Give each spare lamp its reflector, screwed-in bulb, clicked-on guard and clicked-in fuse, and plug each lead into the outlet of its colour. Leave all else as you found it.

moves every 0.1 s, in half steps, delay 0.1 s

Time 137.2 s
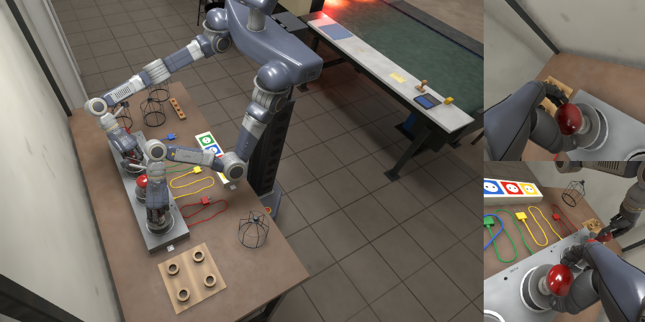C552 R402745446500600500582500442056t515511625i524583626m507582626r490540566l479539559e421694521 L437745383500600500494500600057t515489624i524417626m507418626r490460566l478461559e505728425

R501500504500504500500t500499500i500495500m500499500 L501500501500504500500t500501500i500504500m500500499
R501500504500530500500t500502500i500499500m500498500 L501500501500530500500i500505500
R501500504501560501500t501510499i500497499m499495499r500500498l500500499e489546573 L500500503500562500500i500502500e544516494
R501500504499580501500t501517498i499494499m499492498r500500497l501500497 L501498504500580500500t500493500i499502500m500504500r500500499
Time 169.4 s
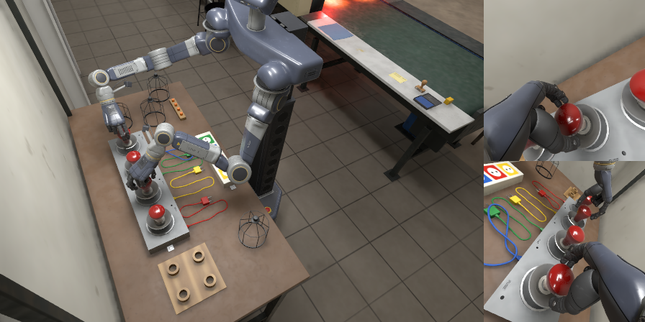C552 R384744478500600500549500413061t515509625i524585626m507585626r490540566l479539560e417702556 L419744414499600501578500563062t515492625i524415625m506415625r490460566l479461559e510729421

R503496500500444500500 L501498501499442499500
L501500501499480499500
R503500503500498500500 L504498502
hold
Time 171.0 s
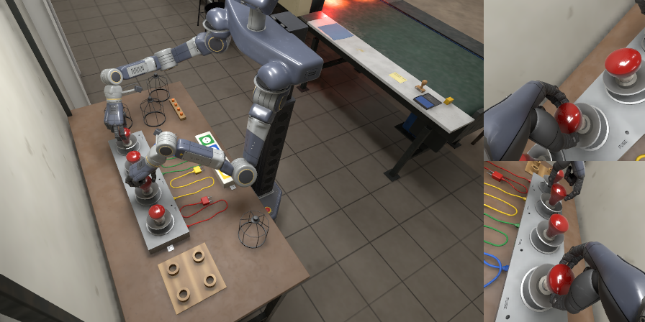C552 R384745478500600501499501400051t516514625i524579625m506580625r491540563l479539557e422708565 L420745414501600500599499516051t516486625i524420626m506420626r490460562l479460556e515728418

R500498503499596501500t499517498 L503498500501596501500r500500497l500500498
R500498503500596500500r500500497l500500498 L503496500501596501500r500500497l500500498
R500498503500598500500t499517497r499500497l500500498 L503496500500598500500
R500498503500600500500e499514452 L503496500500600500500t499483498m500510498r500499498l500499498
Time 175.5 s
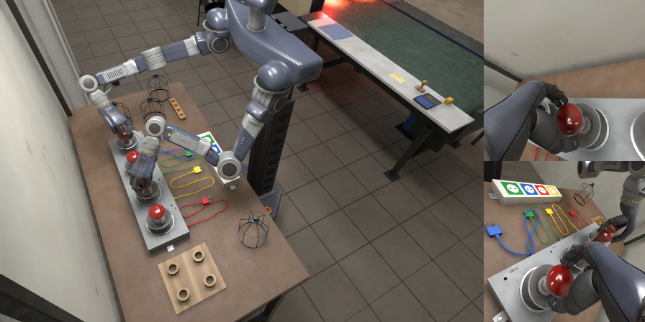C552 R384744478500600500582500442061t515508624i524585626m507585626r490540566l479539559e414694544 L420744415500600500543500590062t515492625i524415626m506415626r490460566l479461560e502726424

R503504500 L503502500
Rt500505500i500495500m500495500 Li500505500m500506500
R503500503500506500500t500499500i500499500m500499500 L503500500500508500500t500501500i500505500m500506500
R501500501500542500500t500506500i500497500m500497499r500500499 L500500500500542500500t500500499i500500499m500501500
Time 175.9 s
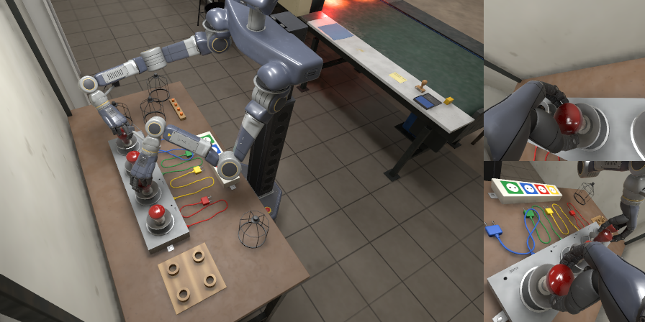C552 R384745478500600500582500442054t515512624i524581626m507581626r490540566l479539559e414694543 L420745414500600500543500590055t515489625i524419626m506419626r490460566l479461560e502726424

R501500501500580500500t501513498i499494499m500494498r500500497l500500497e515544585 L501500501500578500500t500492500i500502500m500503499r500500499l500500499e553512477
R503498503500596500500t501518498i499491499m499491498 L503498503500596500500t500484498i500505499m500504498r500500497l501500497
R503498503500598500500r500500497 L504496502501600501500t500482498i499508499m500508497
R503496503500600500500t503517498i499489499m500490498r500500497l501500498e532540569 L503496500501600501500i499509499r500500497l501499497
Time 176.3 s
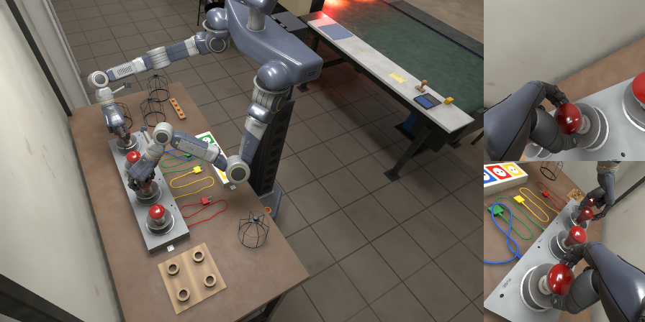C552 R384745478500600500553501415052t514514624i524581625m507581625r490540564l479540558e417702559 L419745414501600500575499566052t516488624i524420625m506421626r490460565l479461559e511728421

R501496501500600500500r500500497l501501498 L501496499500598503500t500483498i499511499m500511498r500500497l501500497
R501496501499598501500r500500497l500501498 L501496499500598503500l500500498
R504496502499596501500 L501496499501596501500r500500497l500500498
R504496502500594500500r500501497l500500498 L503496500501594501500l500500498
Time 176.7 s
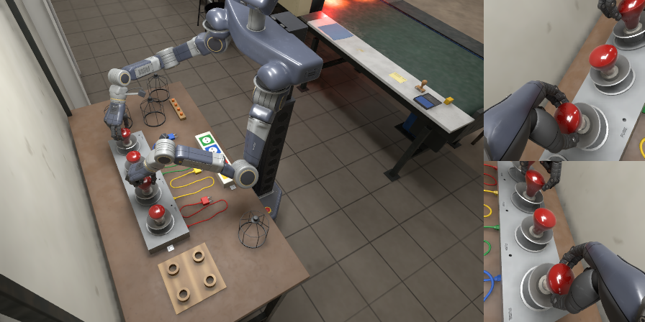C552 R384745478500600501471501404051t515514624i524580625m506580625r490540560l479540554e424710571 L420745415501600500599499488050t516486624i524421625m506422625r490460561l479461555e516725414

R503496500500594500500 L503496500501594501500m500509498r500499497l500499498
R503496500501596501500l500501498e497512453 L503496500500596500500
R501496501501600501500r499501499 L501496499500600500500
R501496501501600501500 L501496499501600501500t499482498r499499499l500499499
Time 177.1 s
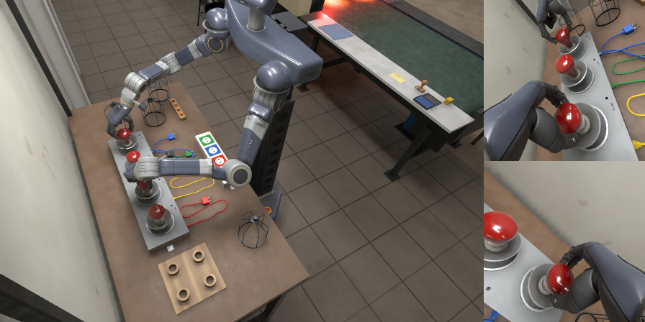C552 R384745478501600500415500447051t515514624i524580626m507580625r491541557l479541552e427715566 L420746415501600499567499426050t516487624i524421625m506422625r491459558l479460552e507714408

R501496501501598501500e487492413 L503494500501596501500
R503494500501566501500r500501499l500500499 L501494501500566500500
R501494501501526501500 L501494501500526500500t498483497r500499499l500499499
L501494501500506500500
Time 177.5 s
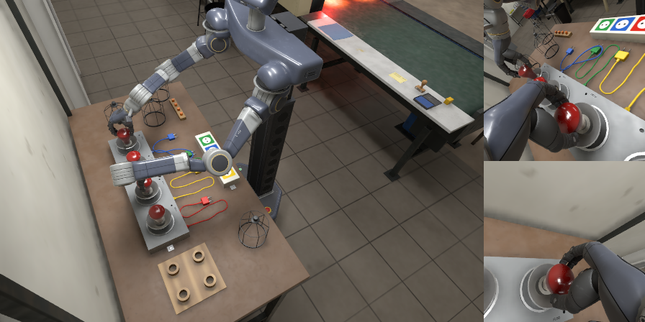C552 R384745478500600500400500509051t515514625i524580626m507580625r490542557l478542552e425715551 L419746414500600500508500400050t516486625i524420625m506422626r490458557l478459552e490700409

hold
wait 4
R501490501
hold
R501490501
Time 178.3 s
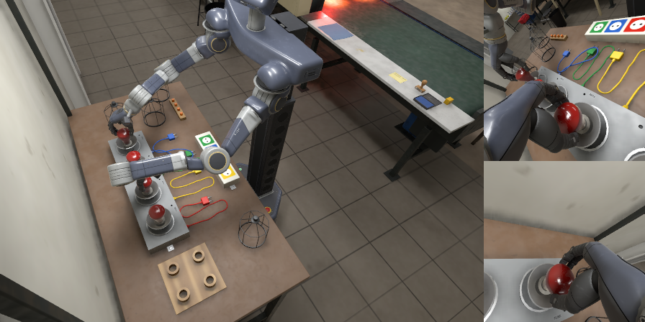C552 R384745478500600500401500511051t515514625i524580626m507579625r490542556l478541551e425715550 L419746414500600500505500400050t516486624i524420625m506422626r490457556l478458551e490699409

hold
hold
R503498500500500500500 L504498502
hold
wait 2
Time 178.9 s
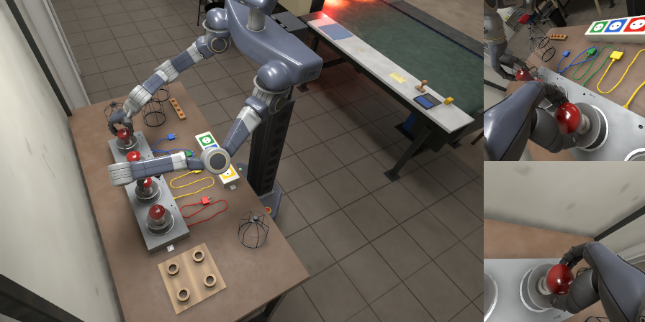C552 R384745478500600500401500511051t515514625i524580626m506579625r490542556l478541551e425715550 L420746414500600500505500400050t515486624i524421625m506422626r490457556l478458551e490700409

R501498501
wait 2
Rt502518497i498490499m500492499r500501500
Rt502515498i498492499m500494499 Lt498486498i499508499m500508498
Rt501506500i500497500m500498500 Lt499495500i500503500m500503500
Rt500499500i501501500m500501500r500499500 Lt500501500i500499500m500499500
Rt500498500i500502500m500502500 Lt500502500i500498500m500498500
Rt500497500i500503500m500503500 Lt500503500i500497500m500497500
Rt500497500i500504500m500504500 Lt500504500i500496500m500496500
Rt500497500 Li500496500m500496500r500502503l500501501
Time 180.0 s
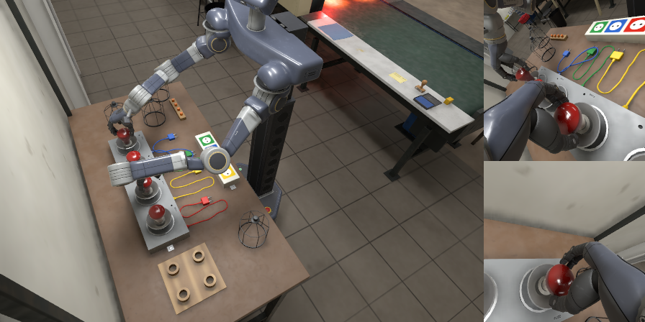C552 R384745478500600500401500511057t515510625i524583626m506582626r490542556l478541551e425715550 L420746414500600500506500400056t515489624i524417626m506418626r490457556l478458551e490700409

Rr500499504l500500503 Li500498500r500502506l501502505
R503500500500496500500t500499500l500499503 L503500503500496500500m500499499r500502506l500502504
R503496503500462500500t500501500i499500500r500499507l501498506 L501498501500462500500r500500503l501501506
R503492503500424500500l500499503 L503496500500424500500r500500502
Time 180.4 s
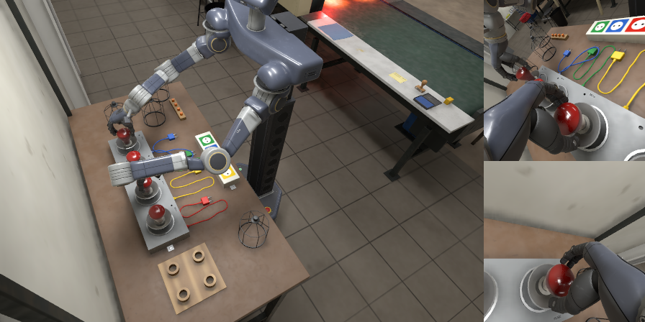C552 R384745478500600500400500506062t515508625i524585626m506584626r490541560l478541554e425715550 L419746414500600500510500401062t515492624i524415626m506415625r490460562l478460555e490700409

R503492503500406500500r500499504l500500503e505496578 L504494502500404500500t500499500r500500502l501501504
R503494503499400501500r500500502l500500502e502488575 L503494503500400500500r500500502l500500502
R503496503497400500500r500500502 L501496501500402500500r500500502l500500501
R501498501499400499500 L500500503500402500500r500500502
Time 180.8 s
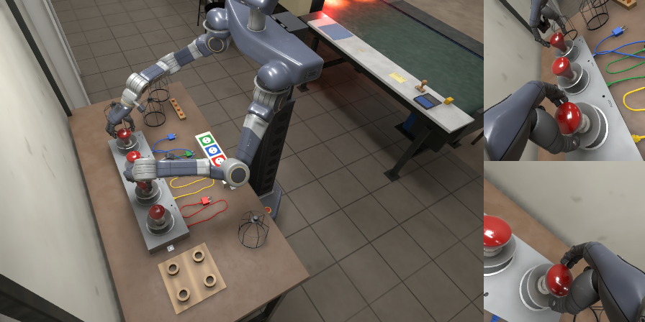C552 R384744478500600501420500439061t515509625i523585626m506585626r490540565l478540558e426714566 L420745414501600500573499432061t515491624i524415626m506415625r490460564l479461559e506714408

R499498501499402499500l501500501 L500500503500402500500
R499498501499406499500 L501498501500404500500
R501498501497404500500 L501498501500404500500e509528530
R503498500497402500500l500499501 L503498503500404500500
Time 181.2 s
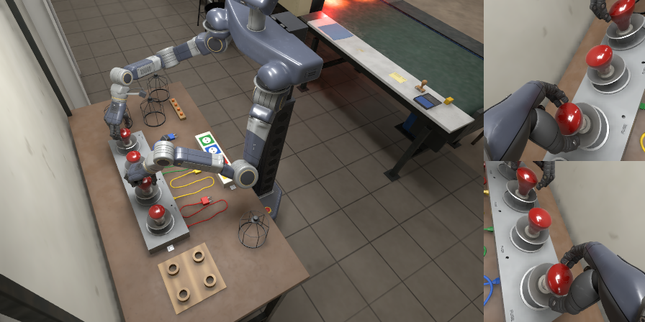C552 R384744478500600501481501402061t515509625i523585626m506585626r490540566l479540559e424709571 L420745414501600500600499499061t515491624i524415626m506415625r490460566l479461560e515725414

R500498500499400501500 L501498501500402500500
R501498499500400500500 L501500501499400499500
R503498500500400500500 L500500500499400499500
R503498500500404500500e476438396 L501500499499404499500e436480519
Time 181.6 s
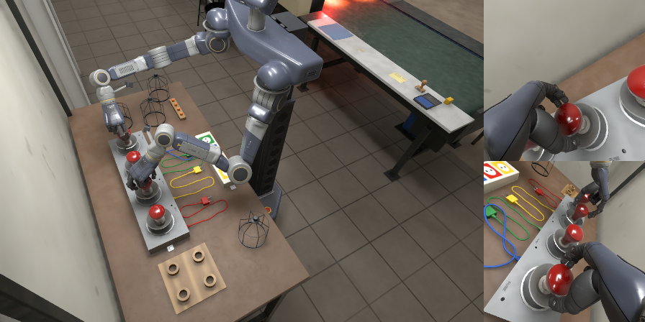C552 R384744478500600501546500411061t515509625i523585626m506585626r490540566l479539560e417701558 L420745415500600501580500560061t515491624i524415626m506415625r490460566l479461560e511729421

R503496500499436501500 L503498500499434499500
R503496500499474501500
L504498502500496500500
hold
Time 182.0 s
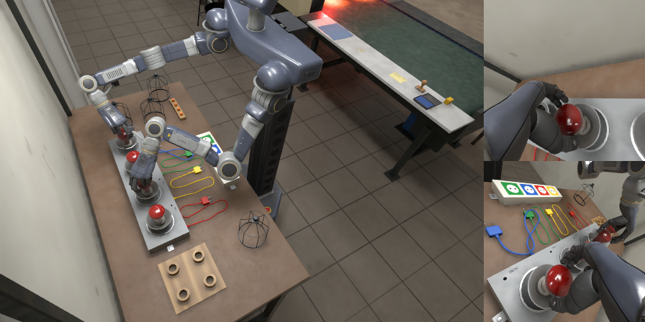C552 R384744478500600500582500443061t515509625i523585626m506585626r490540566l479539560e414693544 L419745414500600500543500590061t515491624i524415626m506415625r490460566l479461560e502726424

hold
hold
hold
R501504501
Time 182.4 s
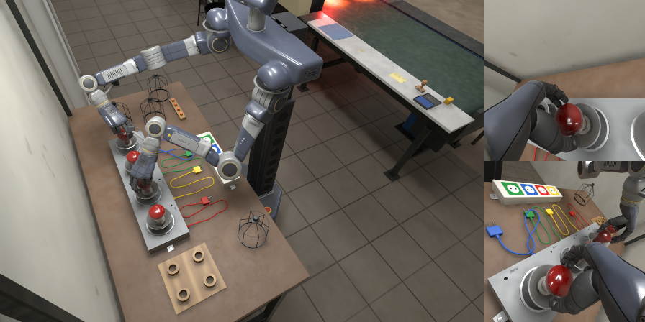C552 R384744478500600500582500443061t515509625i523585626m506585626r490540566l479539560e414693544 L419745414500600500543500590061t515491624i524415626m506415625r490460566l479461560e502726424

hold
R503502500
hold
hold
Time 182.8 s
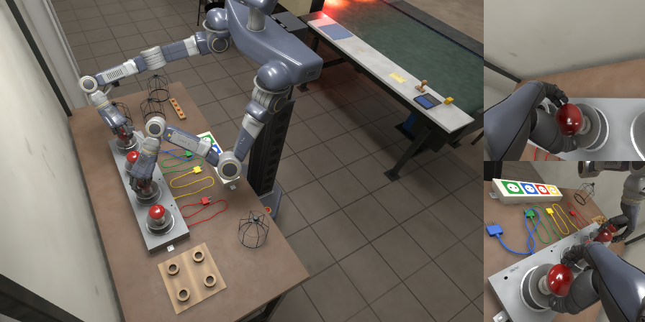C552 R384745478500600500582500443061t515509625i523585626m506585626r490540566l479539560e414693543 L420745414500600500543500590061t515491624i524415626m506415625r490460566l479461560e502726424

R504500502i500499500m500498500 L501500501t500499500i500501500m500501500
Rt500504500i500496500m500495500 L501502501t500495500i500505500m500505500
Rm500495500
R501500501500508500500t500504500i500496500m500495500 L503500500500506500500t500496500i500505500m500505500
R501500501500542500500t500504500i500496500m500500499 L503498500500540500500t500501500i500505500m500505500
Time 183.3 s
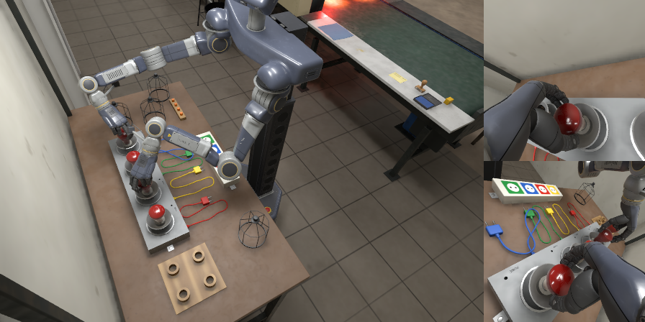C552 R384745478500600500582500443055t515511625i523582626m506581626r490540566l479539560e414693544 L419745414500600500543500590055t515489625i524419626m506419625r490460566l479461560e502726424

R501500501500580500500i500495500 L503500500500578500500i500505500m500499500
R503498503500596500500i500498499m500496499e523548597 L504498502500596500500t499495500i499501500m500501500e557508473
R503498503500600500500t501509499i499496499m500492499r500500497l500501498 L503498503500600500500t500487499i499503499m500504499r500500498l500500498
R503498503500598500500t502516498i499492499m500489499l501500497 L503498503500598500500t500482498i499509499m500508499r500500497l501500497
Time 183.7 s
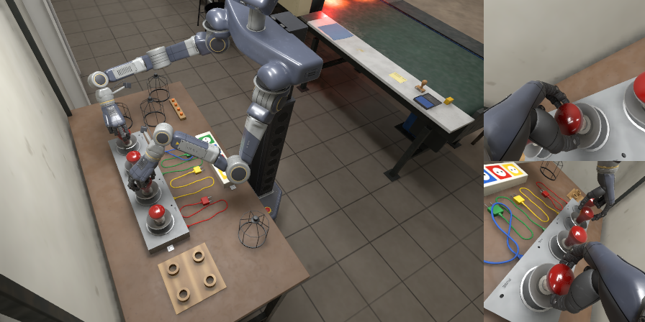C552 R384745478500600501545501410053t515513625i524580626m507582625r490540566l479539560e417701559 L420745414501600500581499559054t516489625i524420626m506420625r490460566l479461560e511728421

R501498501499596501500r500500497l501501497 L503498503501596501500i499510499m500508498r500500497
R501498501499594501500t502517497i499490499m499488498r500500497l501501497e533542526 L501498501501596501500t501483498i499512499m500510498r500500497l501499497
R503496503500594500500r500500497 L501498501501596501500r500500497
R503496503500596500500r500500497l500500498 L501498501501596501500r500500497l500500498
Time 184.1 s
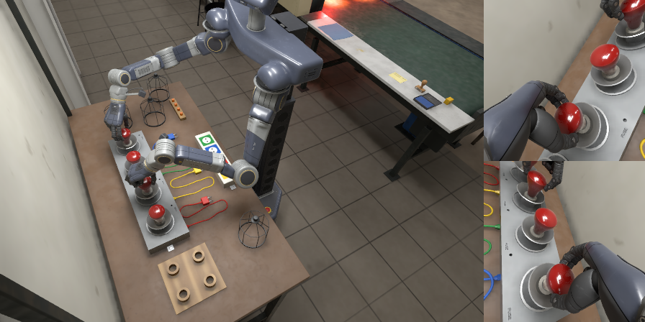C552 R384745478500600500474500404050t515514625i524580625m506580625r490540562l479540556e424710570 L420746414501600500599499490051t515486624i523420625m506421625r490460562l479460556e516725414

R501496501500598500500r500500497l500500498 L504498502500598500500r500500497l500500498
R501496501500600500500 L504498502500600500500
R501496501500600500500r500501497l500501498 L504498502500600500500t500483497r500499497l500499498
R501496501501600501500 L504498502500600500500
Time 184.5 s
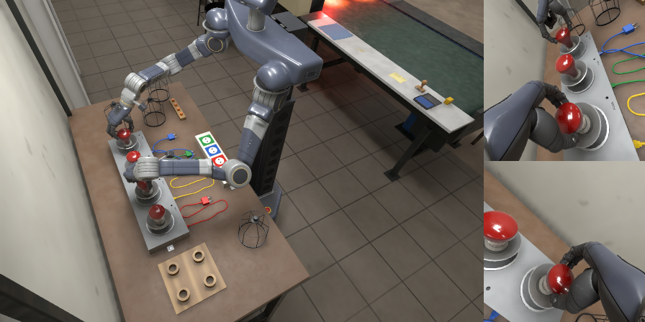C552 R384745478501600500416500447050t516514624i524580625m506580625r491540559l479540553e428716565 L419746414500600500566499425051t516487625i523420626m506421625r490460559l479460553e506714407

R501496501501598501500e485490415 L504496502500596500500
R503494503501566501500m500490498r499501499l500501499 L504496502501564501500r499499499l500499499
R503494503500526500500 L504494502500526500500
hold
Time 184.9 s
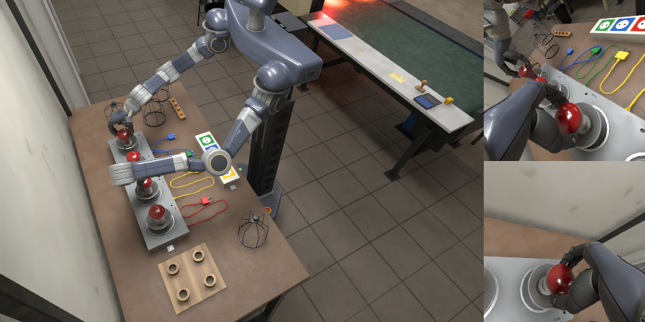C552 R384746478500600500400500509050t516514624i524579625m506579625r490541557l479541552e426716550 L419746414500600501508501400051t515486624i523420626m506421625r490459557l478459552e490700409

Rt500518497r500502499 Lr500498499l500500499
Rt500515498i499493499m500491498r500501499 Lt500485498i500510498m500508498r500499499
Rt500506500i500497500m500496500 Lt500494500i500504500m500503500
Rt500499500i500501500m500501500r500499500 Lt500501500i500499500m500499500r500501501l500500501
Rt500498500i500502500m500502500 Lt500502500i500498500m500498500r500501501
